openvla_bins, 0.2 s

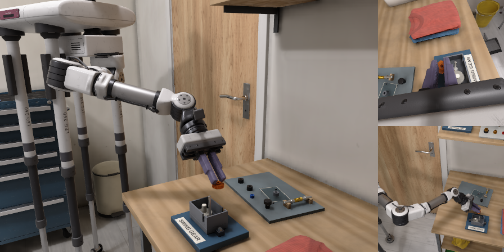R 67 121 716, 37 78 -51, -88 13 -45, 12. Base. Camera 428, -3 -97 -25

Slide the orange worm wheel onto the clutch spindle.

119 131 119 128 128 128 18 128 128 128
